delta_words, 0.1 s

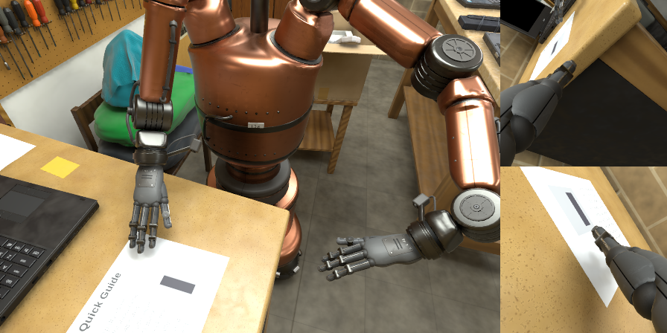R -178 515 376, 0 99 -11, -3 -11 -99, 23, tips 47 87 62, 21 116 86, 4 129 85, -14 118 86. L 217 532 279, -21 98 -3, 97 21 11, 23, tips 47 -87 63, 22 -117 86, 3 -129 85, -14 -117 86. Camera 1416, 1 69 72, 100 -2 0

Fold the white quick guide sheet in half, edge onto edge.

R right 1 down 6 away 1 tipaway 0 close 1t500500501i500500500m500500500r500500500 L right 0 tipaway 0t500500500i500500500m500500500r500500500
